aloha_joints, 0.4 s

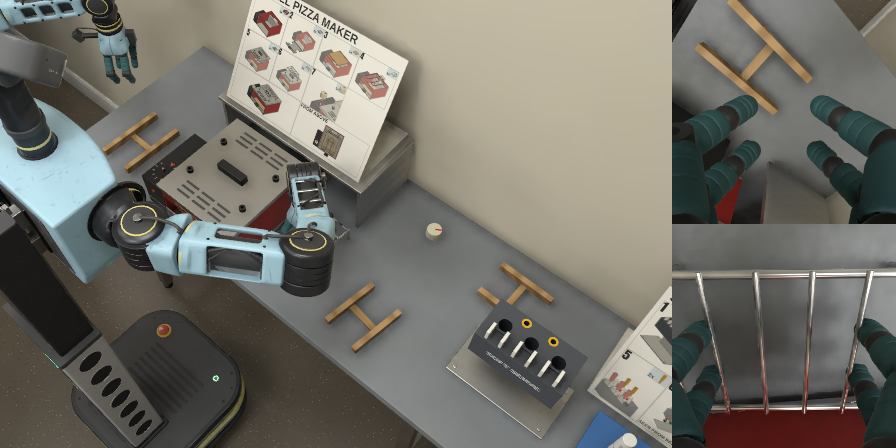R joints 91 63 -117 111 80 -65 -125, 416 -278 915, 0 0 -100, -100 9 0, 93, tips 18 -54 132, 19 55 132, -19 55 132, -19 -54 132. L joints 76 75 -70 121 90 -97 -91, 401 299 1081, 0 0 -100, 73 68 0, 34, tips 19 25 131, 19 -25 131, -19 -25 131, -19 25 131. Torso joints 791. Base. Camera -169 -866 2237, 41 35 -84, 66 -76 1
[1.327, 1.310, -1.228, 2.116, 1.569, -1.695, -1.594, 0.31, 0.019, 0.025, 0.131, 0.019, -0.025, 0.131, -0.019, -0.025, 0.131, -0.019, 0.025, 0.131, 1.582, 1.104, -2.043, 1.937, 1.399, -1.139, -2.184, 0.83, 0.018, -0.054, 0.132, 0.019, 0.055, 0.132, -0.019, 0.055, 0.132, -0.019, -0.054, 0.132, 0.791, 0.000, 0.000, 0.000]

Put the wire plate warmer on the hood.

[1.327, 1.311, -1.229, 2.117, 1.568, -1.694, -1.594, 0.31, 0.019, 0.026, 0.132, 0.019, -0.026, 0.132, -0.019, -0.025, 0.131, -0.019, 0.026, 0.131, 1.708, 1.162, -2.012, 2.014, 1.482, -1.263, -2.200, 0.70, 0.018, -0.038, 0.133, 0.019, 0.027, 0.133, -0.019, 0.029, 0.134, -0.019, -0.027, 0.133, 0.791, 0.000, 0.000, 0.000]
